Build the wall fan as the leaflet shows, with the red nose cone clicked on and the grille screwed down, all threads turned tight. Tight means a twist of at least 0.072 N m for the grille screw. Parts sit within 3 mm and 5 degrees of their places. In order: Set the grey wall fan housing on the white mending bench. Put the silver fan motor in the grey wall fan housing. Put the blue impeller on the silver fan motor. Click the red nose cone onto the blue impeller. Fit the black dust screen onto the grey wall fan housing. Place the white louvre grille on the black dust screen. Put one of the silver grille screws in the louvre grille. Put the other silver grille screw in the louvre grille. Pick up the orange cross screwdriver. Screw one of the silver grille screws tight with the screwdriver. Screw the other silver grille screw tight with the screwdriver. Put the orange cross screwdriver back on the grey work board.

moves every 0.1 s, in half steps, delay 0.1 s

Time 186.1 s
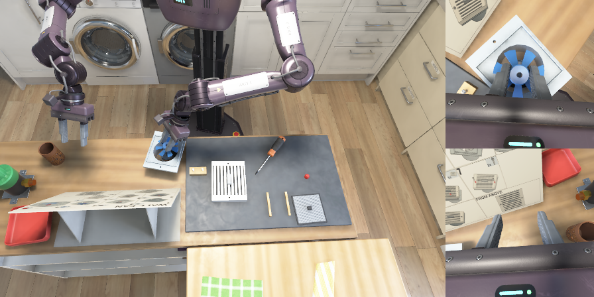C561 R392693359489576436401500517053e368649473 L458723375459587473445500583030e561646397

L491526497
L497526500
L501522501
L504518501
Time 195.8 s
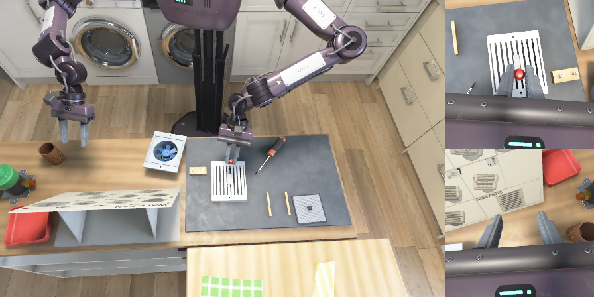C561 R392693359489576436401500517053e368649473 L515717358488580442402501522016e598636417

L395496538499542501500
L396496540501542501500
L399496540501542501500e449512463
L402498540500542500500
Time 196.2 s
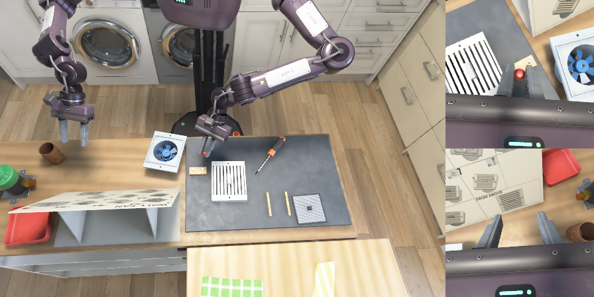C561 R392693359489576436401500517053e368649473 L489716366467580450417500555016e587641408

L406504538500538500500
L412510538500536500500
L425518533499532501500
L440524529499526501500
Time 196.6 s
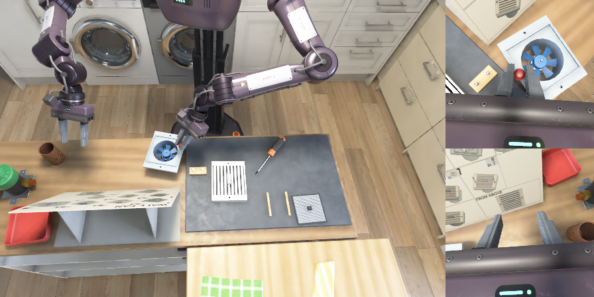C561 R392693359489576436401500517053e368649473 L468718374454580462436501577016e575645402

L464526518501516501500
L486524509501506501500
L497514506
L503504503
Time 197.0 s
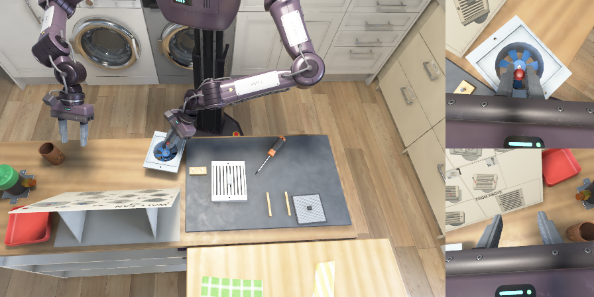C561 R392693359489576436401500517053e368649473 L460723377450580467444500583016e570647401

hold
hold
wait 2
L503498500
L506498500
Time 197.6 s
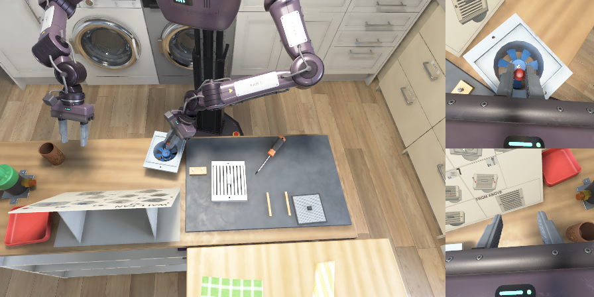C561 R392693359489576436401500517053e368649473 L460724377450580467444500583016e570648402

L504498501500502500500
hold
hold
L491510495
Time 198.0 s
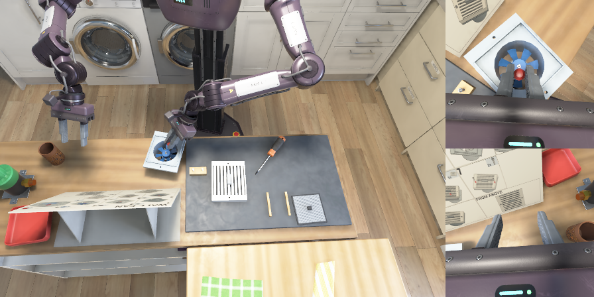C561 R392693359489576436401500517053e368649473 L461723377450580467445500584016e571647402

L481520488
L480524489
L486524492
L494522497
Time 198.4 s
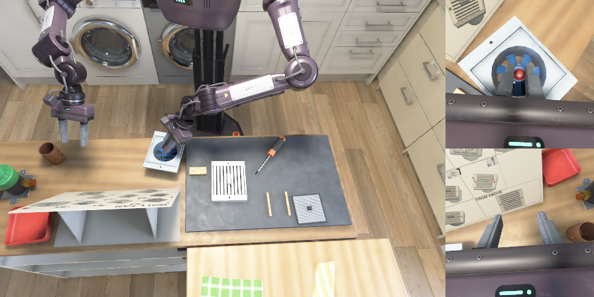C561 R392693359489576436401500517053e368649473 L456729374450580467445500584016e565650401

L500518500
L503516503
L501516501
L500514500
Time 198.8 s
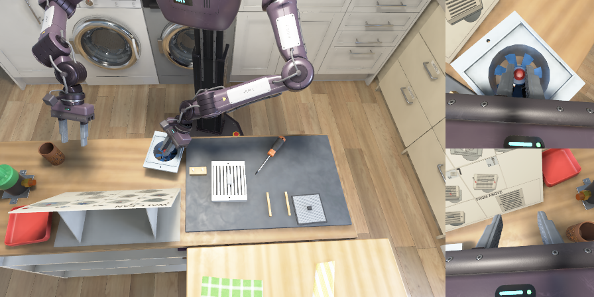C561 R392693359489576436401500517053e368649473 L456732374450580467445500584016e564651401

L500512500
L501514501
hold
L504506501
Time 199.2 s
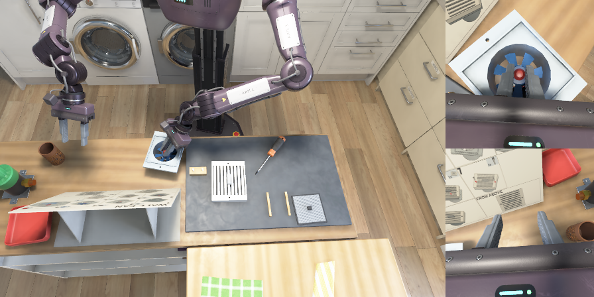C561 R392693360489576436401500517053e368649473 L456733374450580467445500583016e564652401

L506500503
hold
hold
hold
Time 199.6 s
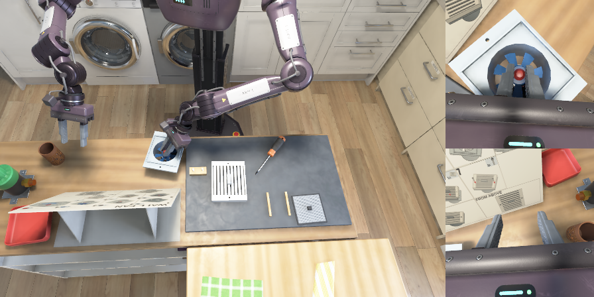C561 R392693359489576436401500517053e368649473 L456733374450580467445500584016e564652401

hold
L503498503500500500514
hold
hold
hold
